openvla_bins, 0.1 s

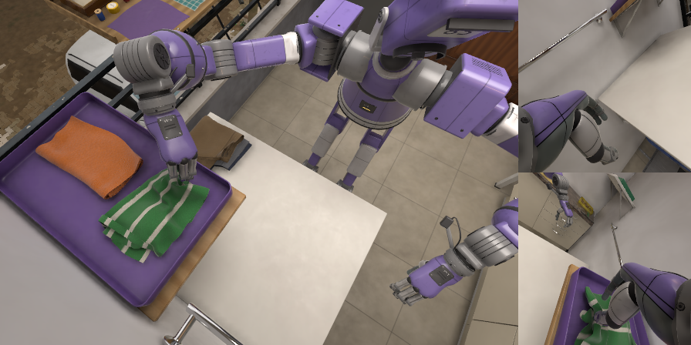R -162 -7 569, -18 57 80, 54 74 -40, 13, tips 15 27 125, 15 66 125, 6 44 74, -10 40 66. L 388 290 716, -10 47 88, 80 -48 35, 53, tips 15 -13 124, 21 -80 125, 4 -81 126, -13 -81 121. Base. Camera 1739, -1 -40 -92

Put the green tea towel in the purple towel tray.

129 128 130 127 120 119 35 128 128 128 128 128 128 128 128 128 128 128 128 128 128 128 128 128 128 140 128 128 128 128 128 128 128 128 128 128 128 128 128 128 128
